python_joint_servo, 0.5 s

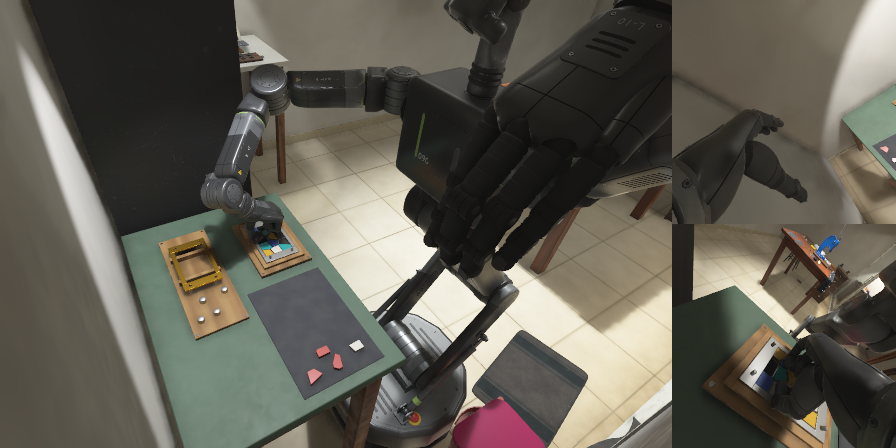R joints 89 34 -117 80 -63 95 33, 392 -240 14, -4 -1 -100, -99 -13 4, 13, tips 18 27 107, 18 66 108, 6 45 64, -10 42 58, -22 41 53. L joints -17 138 45 59 122 -87 6, 456 401 577, 0 0 -100, -100 0 0, 96, tips 15 12 123, 21 -106 124, 4 -106 125, -13 -107 122, -28 -104 102. Torso joints 340. Base. Camera 689 528 756, -43 -63 -65, -85 52 6
right.servo_j([1.559, 0.586, -2.034, 1.391, -1.102, 1.662, 0.585])
right.gripper.move(0.013)
right.move_thumb(0.018, 0.027, 0.107)
right.move_index(0.018, 0.066, 0.108)
right.move_middle(0.006, 0.045, 0.064)
right.move_ring(-0.010, 0.042, 0.058)
right.move_little(-0.022, 0.041, 0.053)
left.servo_j([-0.302, 2.412, 0.780, 1.032, 2.129, -1.521, 0.110])
left.gripper.move(0.096)
left.move_thumb(0.015, 0.012, 0.123)
left.move_index(0.021, -0.106, 0.124)
left.move_middle(0.004, -0.106, 0.125)
left.move_ring(-0.013, -0.107, 0.122)
left.move_little(-0.028, -0.104, 0.102)
torso.move(0.340)
base.move(0.000, 0.000, 0.000)

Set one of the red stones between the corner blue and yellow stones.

right.servo_j([1.595, 0.541, -2.022, 1.426, -1.120, 1.712, 0.546])
right.gripper.move(0.015)
right.move_thumb(0.017, 0.025, 0.107)
right.move_index(0.017, 0.070, 0.107)
right.move_middle(0.006, 0.044, 0.073)
right.move_ring(-0.010, 0.041, 0.064)
right.move_little(-0.021, 0.039, 0.058)
left.servo_j([-0.303, 2.412, 0.780, 1.031, 2.129, -1.521, 0.109])
